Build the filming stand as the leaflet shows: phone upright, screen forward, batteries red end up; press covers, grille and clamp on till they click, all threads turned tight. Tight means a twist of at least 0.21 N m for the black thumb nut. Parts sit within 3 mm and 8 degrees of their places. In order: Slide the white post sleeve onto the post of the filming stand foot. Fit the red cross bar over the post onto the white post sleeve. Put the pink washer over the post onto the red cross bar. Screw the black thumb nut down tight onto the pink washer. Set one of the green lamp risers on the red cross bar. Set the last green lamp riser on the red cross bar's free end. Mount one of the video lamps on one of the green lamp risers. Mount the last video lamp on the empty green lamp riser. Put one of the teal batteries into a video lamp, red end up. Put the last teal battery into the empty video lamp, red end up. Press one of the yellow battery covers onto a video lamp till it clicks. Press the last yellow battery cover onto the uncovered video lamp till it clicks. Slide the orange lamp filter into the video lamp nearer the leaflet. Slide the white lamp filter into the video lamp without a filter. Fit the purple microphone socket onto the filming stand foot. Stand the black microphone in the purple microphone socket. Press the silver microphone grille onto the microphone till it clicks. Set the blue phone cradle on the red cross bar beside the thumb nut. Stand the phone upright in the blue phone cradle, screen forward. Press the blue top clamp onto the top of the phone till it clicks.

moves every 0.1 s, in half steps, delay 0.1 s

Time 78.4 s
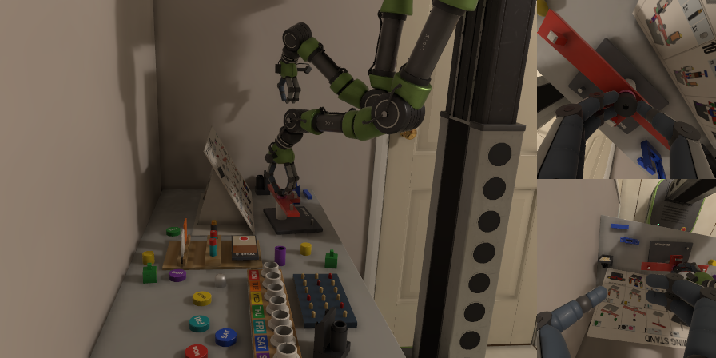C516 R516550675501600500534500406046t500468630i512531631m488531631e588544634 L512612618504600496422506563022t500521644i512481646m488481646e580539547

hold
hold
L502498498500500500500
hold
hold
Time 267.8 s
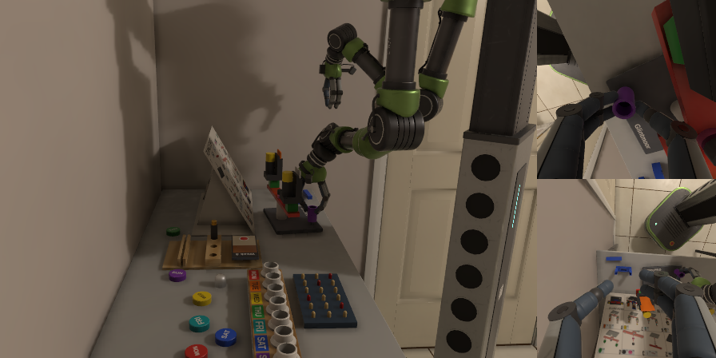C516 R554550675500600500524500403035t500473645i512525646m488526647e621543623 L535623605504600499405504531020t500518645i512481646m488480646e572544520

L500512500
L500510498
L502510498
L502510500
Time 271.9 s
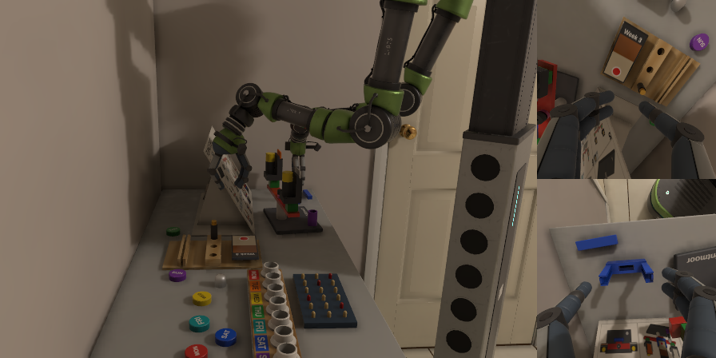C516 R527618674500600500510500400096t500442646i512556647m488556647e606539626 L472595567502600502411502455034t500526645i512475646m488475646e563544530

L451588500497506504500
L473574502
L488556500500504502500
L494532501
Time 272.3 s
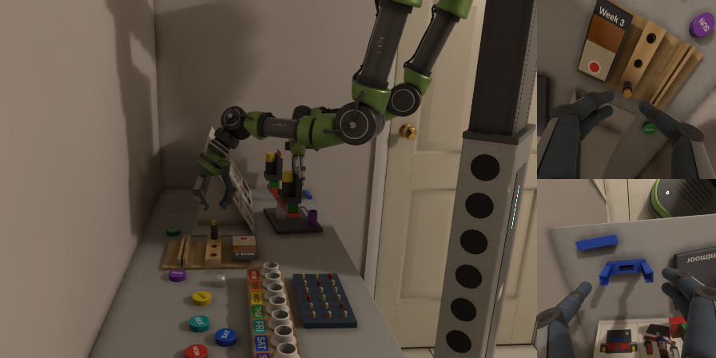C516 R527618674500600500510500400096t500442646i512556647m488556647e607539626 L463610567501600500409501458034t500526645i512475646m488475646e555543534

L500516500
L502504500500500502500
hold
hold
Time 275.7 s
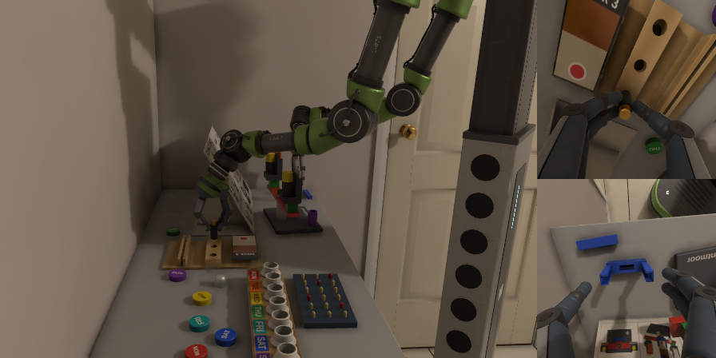C516 R527618674500600500510500400096t500442646i512556647m488556647e606539626 L462624567500600500409500458013t500516646i512486646m488486647e551542536

Lt500496499i500501499m500503499
Lt500490497i500504498m500508498
Lt500486494i500508496m500511496
Lt500489496i500507497m500509497
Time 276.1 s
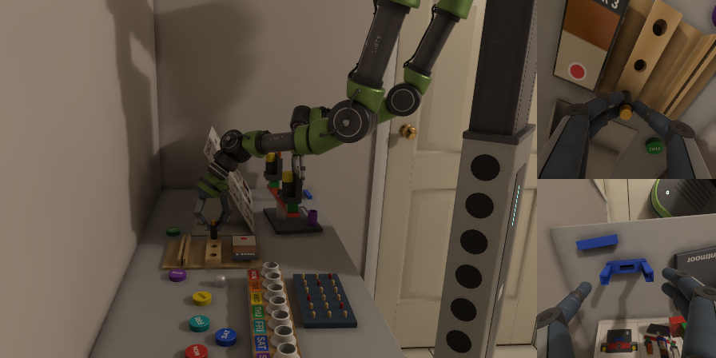C516 R527618674500600500510500400096t500442646i512556647m488556647e606539626 L462624567500600500409500458011t500516645i512488646m488487647e551542536

L502494498i500508497m500510496
L502480498
L502462500
L504440503
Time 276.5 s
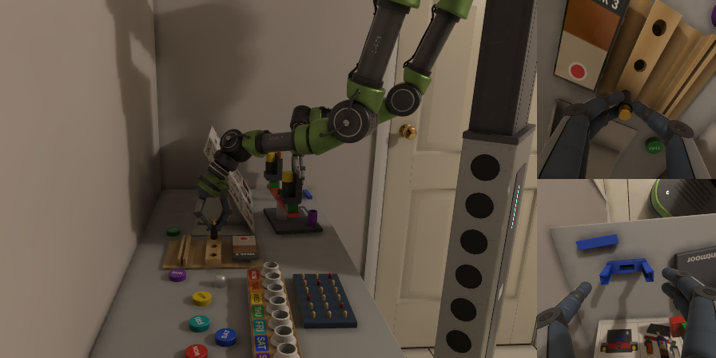C516 R527618674500600500510500400096t500442646i512556647m488556647e606539626 L462623567500600500409500458010t500515645i512488646m488487647e552542536

L507418507500502500500
L515396521500506500500
L528382537500510500500t500489496i500509497m500511496
L544374554500516498500t500487494i500510496m500512495
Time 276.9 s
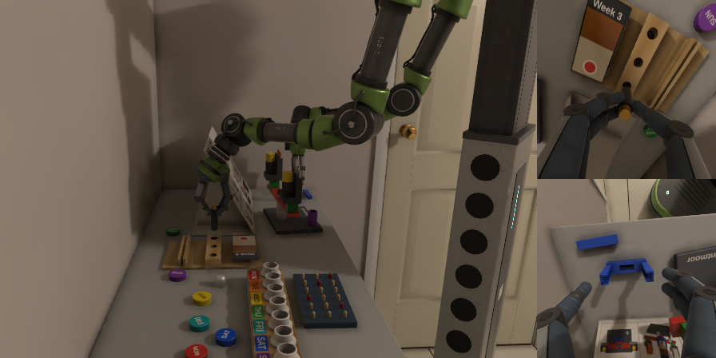C516 R527618674500600500510500400096t500442646i512556647m488556647e606539626 L463611568500600500409500459010t500515645i512488646m488487647e555543534

L556374566500520498500t500486494i500511496m500513495
L567380574500524498500
L579386578500526498500
L590396580501530496500
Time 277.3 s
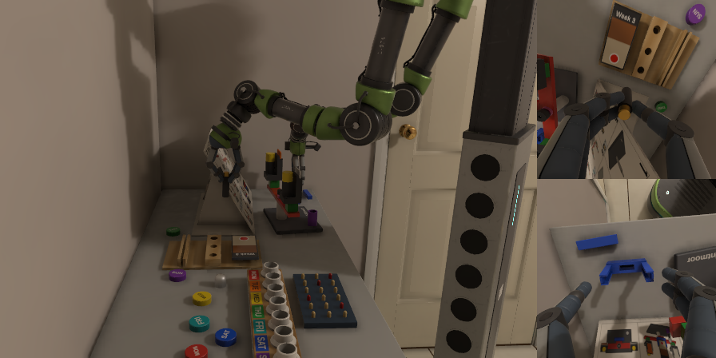C516 R527618674500600500510500400096t500442646i512556647m488556647e606539626 L472589579500600500405500470009t500514644i512489646m488487647e559543534

L601404579501532496500
L611416575501534496500
L622430570501536496500
L636452563499538496500
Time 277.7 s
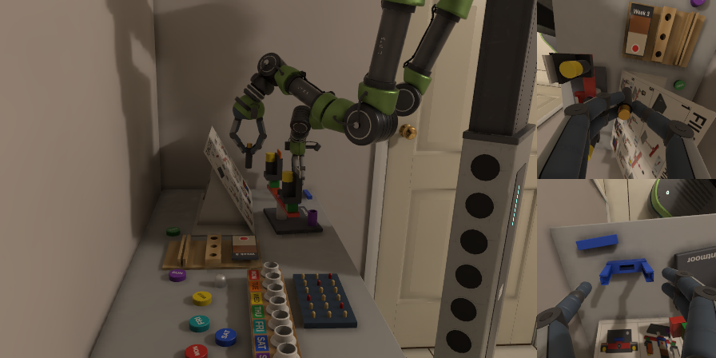C516 R527618674500600500510500400096t500442646i512556647m488556647e606539626 L488571593501600500401501488009t500514644i512489646m488487647e562543535

L643476554499540496500
L646510540501538496500
R502498498 L641544529501536496500
L623582516501530496500
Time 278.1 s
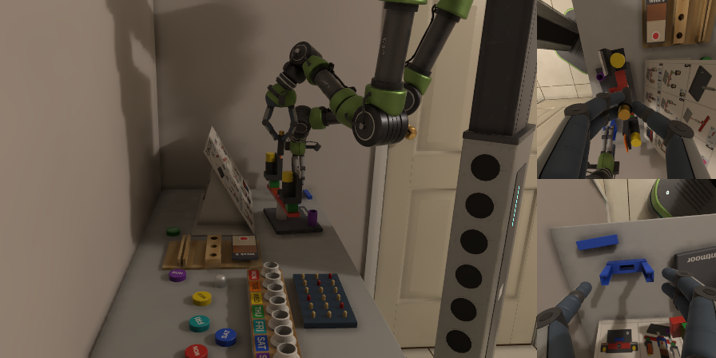C516 R527618674500600500510500400096t500442646i512556647m488556647e606539626 L512566602502600499401502512009t500514644i512489646m488487647e567544532

L602612508501524496500
L575632502500518498500
L553636500500512498500
L531626499
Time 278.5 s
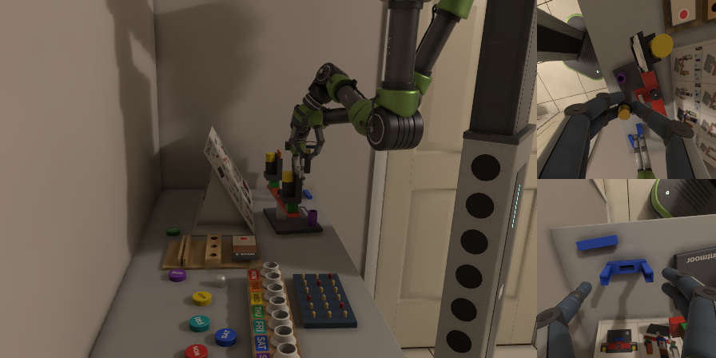C516 R527618674500600500510500400096t500442646i512556647m488556647e606539626 L531583605503600498404504527009t500514644i512489646m488487647e572544521

L518608499502504498500
L511584498
L509560497
L505534497
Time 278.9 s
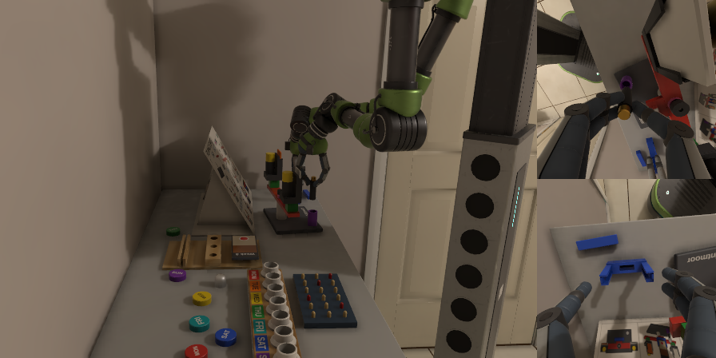C516 R527618674500600500510500400096t500442646i512556647m488556647e606539626 L535603605504600498405504530009t500514644i512489646m488487647e573544517

L502514498t500489496i500509496m500512495
Lt500491497i500508497m500510496
hold
hold
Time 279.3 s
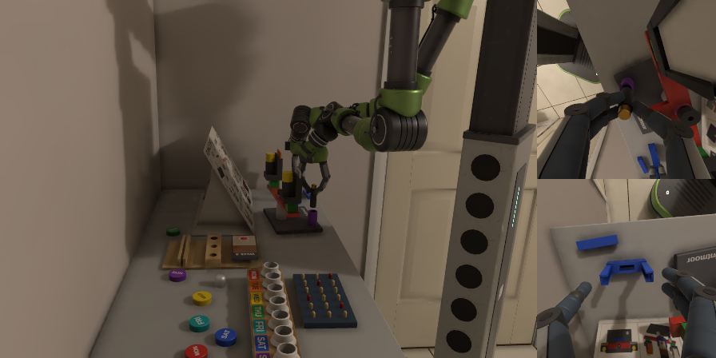C516 R527618674500600500510500400096t500442646i512556647m488556647e606539626 L536608605504600499405504530009t500515645i512489646m488487647e573544517

L502500500i500507497
L502504498
L502506498
L503506496502500502500
L503508496
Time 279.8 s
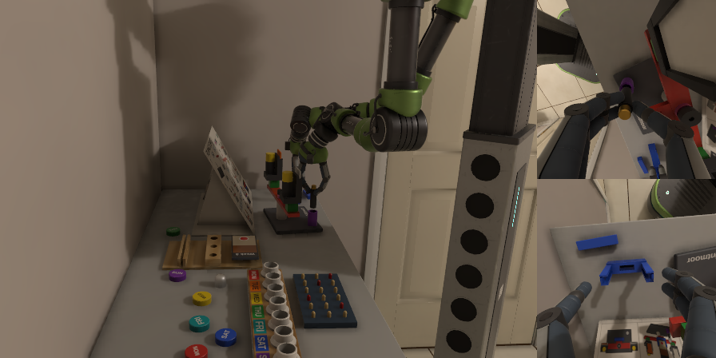C516 R527618674500600500510500400096t500442646i512556647m488556647e606539626 L536608605504600499405504530009t500515645i512489646m488487647e573544517

L503510496
L500510498
L500510500
L500510500
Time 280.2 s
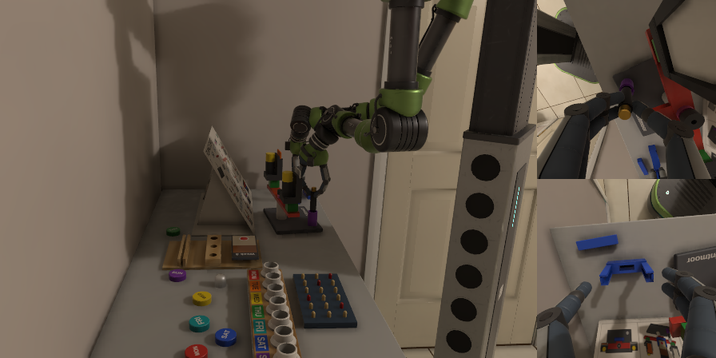C516 R527618674500600500510500400096t500442646i512556647m488556647e606539626 L536610604503600499405503530009t500515645i512489646m488487647e573544516

L502510500
L502512498
L502512498
L502512498
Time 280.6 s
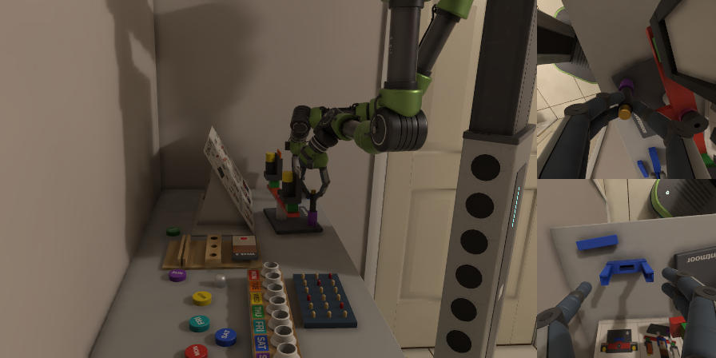C516 R527618674500600500510500400096t500442646i512556647m488556647e606539626 L536612604503600499405503531009t500515645i512489646m488487647e573544517

L502510500
L502510500
L502510498
L500512498
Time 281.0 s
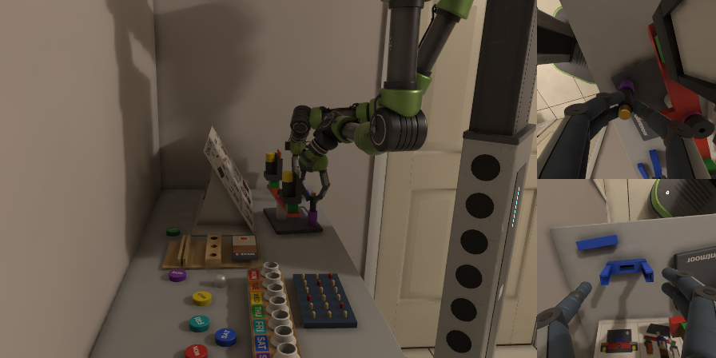C516 R527618674500600500510500400096t500442646i512556647m488556647e606539626 L536614605503600500405503530009t500515645i512489646m488487647e573544517

L500512498
hold
L502504498
hold
